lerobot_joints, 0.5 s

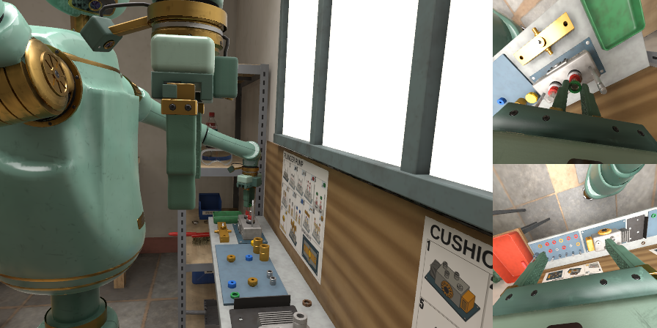R joints 17 136 -17 130 150 -76 40, 277 -401 414, 0 0 -100, 0 100 0, 110. L joints 59 61 -73 56 108 -84 -24, 453 563 112, -1 0 -100, 67 74 0, 23. Torso joints 436. Base. Camera 299 -715 480, 11 98 -16, 99 -10 3
{"right_j1.pos": 17.1, "right_j2.pos": 136.5, "right_j3.pos": -17.1, "right_j4.pos": 130.1, "right_j5.pos": 149.8, "right_j6.pos": -76.4, "right_j7.pos": 39.5, "right_grip.pos": 100, "left_j1.pos": 59.3, "left_j2.pos": 61.5, "left_j3.pos": -72.8, "left_j4.pos": 56.1, "left_j5.pos": 108.3, "left_j6.pos": -84.2, "left_j7.pos": -24.4, "left_grip.pos": 21, "t1.pos": 436.0, "forward.pos": 0.0, "left.pos": 0.0, "turn_left.pos": 0.0}

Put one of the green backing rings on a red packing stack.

{"right_j1.pos": 17.2, "right_j2.pos": 136.5, "right_j3.pos": -17.1, "right_j4.pos": 130.0, "right_j5.pos": 149.9, "right_j6.pos": -76.4, "right_j7.pos": 39.5, "right_grip.pos": 100, "left_j1.pos": 59.1, "left_j2.pos": 59.8, "left_j3.pos": -75.6, "left_j4.pos": 52.9, "left_j5.pos": 108.8, "left_j6.pos": -80.3, "left_j7.pos": -27.5, "left_grip.pos": 0, "t1.pos": 435.7, "forward.pos": -0.1, "left.pos": -0.1, "turn_left.pos": 0.0}
